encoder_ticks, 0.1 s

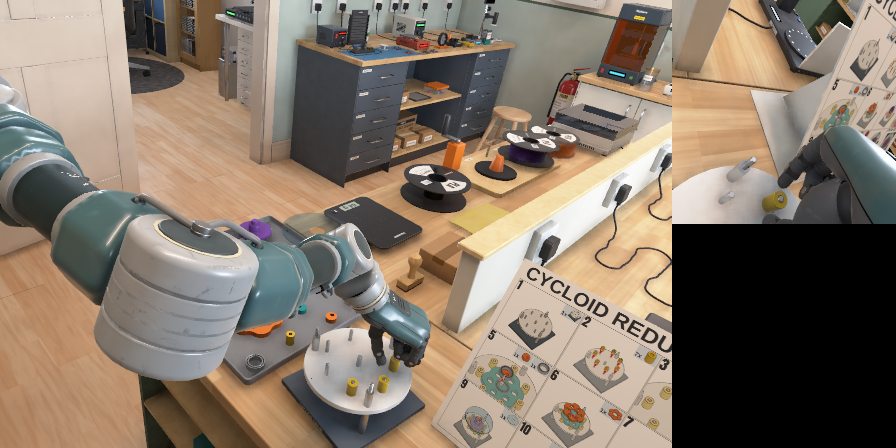R joints 97 87 -122 107 -141 57 -93, 465 -492 95, 2 -3 -100, 71 -71 4, 15, tips 15 26 125, 15 69 126, 7 44 71, -10 41 63, -22 39 57. Torso joints 774. Base. Camera -46 -775 659, 65 56 -51, 70 -70 12
3153,3040,665,3263,447,2702,990,15,15,26,125,15,69,126,7,44,71,-10,41,63,-22,39,57,774,0,0,2048

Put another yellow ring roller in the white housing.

3153,3040,665,3263,447,2702,990,15,15,26,125,15,67,126,7,44,73,-10,41,65,-21,40,59,774,0,0,2048
